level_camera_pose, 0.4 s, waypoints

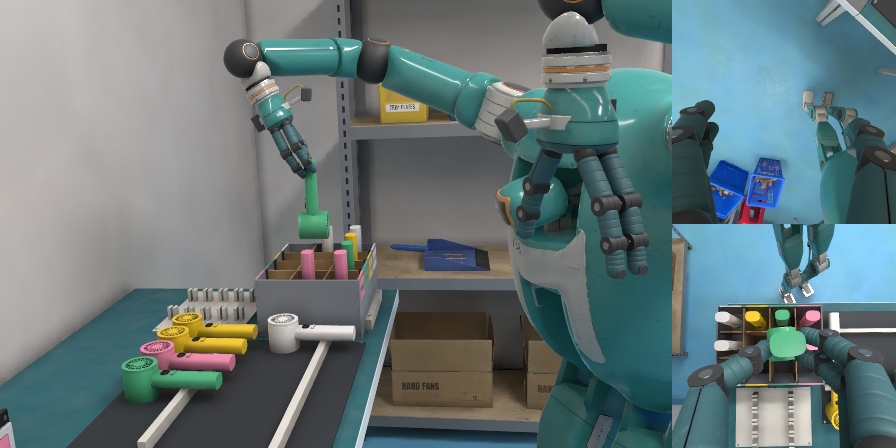R -66 194 1332, 46 88 -10, -14 -4 -99, 21, tips 0 -18 144, 12 22 147, -12 18 146. L 217 181 655, 0 100 0, -34 0 94, 126, tips 0 75 145, 12 -74 147, -12 -74 147. Base. Camera 497, -1 23 97, 100 5 0
R484548583546588490486496401021t500500500i500500500m500500500 L554545414500600500466500594126t500500500i500500500m500500500 B500500500

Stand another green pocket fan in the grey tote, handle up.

R483558583546588491486497401006t500515495i500483494m500489496 B501500500
